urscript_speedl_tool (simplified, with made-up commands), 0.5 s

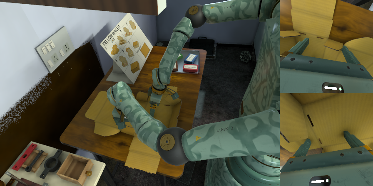R -14 713 627, -20 98 7, -31 0 -95, 109. L -117 662 464, 7 100 -2, -95 7 31, 110. Base. Camera 730, -9 70 71, 99 13 0

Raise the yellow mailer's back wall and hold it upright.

right: speedl(in_tool([0.000, 0.000, 0.000, 0.00, 0.00, 0.00]), a=5)
right: rq_move(0)
left: speedl(in_tool([0.001, -0.082, -0.035, 0.11, -0.13, -0.01]), a=5)
left: rq_move(0)
set_base([0.000, 0.000, 0.000])
